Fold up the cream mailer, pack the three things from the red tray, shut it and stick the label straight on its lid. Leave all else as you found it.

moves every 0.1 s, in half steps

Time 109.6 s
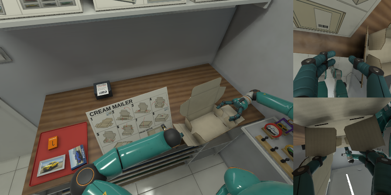C549 R622671363413524458541489409080t500452647i512549647m488549647e686628320 L535674319521592533585466541032t500525645i512476646m488476647e459611263

Rt500506499i500494500m500493500
R501510496498500499500t500506499i500493500m500493500 L500500500
Rt500506499i500494499m500493499
Rt500509499i500491499m500491499
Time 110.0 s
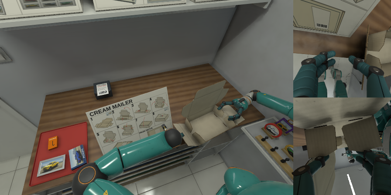C549 R623672362413524458541487409065t500459645i512542647m488541647e686628320 L535674319521592533585466541032t500525645i512476646m488476647e459611263

Rt500510499i500491499m500491499
Rt500510499i500491499m500491499
R501506498502500500500t500509499i500491499m500491499
Rm500494500
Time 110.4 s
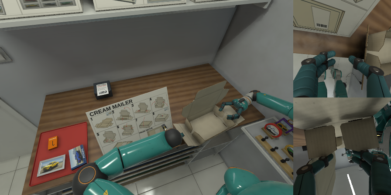C549 R623672362413524457541488410044t500470644i512532646m488531646e686628320 L535674319521592533585466541032t500525645i512476646m488476647e459611263

Rt500501500i500498500m500498500
Rt500497501i500501501m500502501
Rt500496501i500503501m500503501
R500508500t500495501m500504501
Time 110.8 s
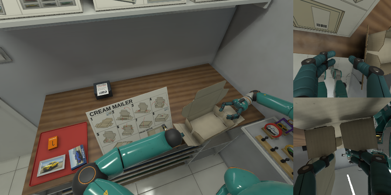C549 R623672362413524458541488409042t500471645i512530646m488530646e686628320 L535674319521592534585466541032t500525645i512476646m488476647e459611263

R500512500i500503500
R500514500
Rt500496501e497500503
Rm500501500
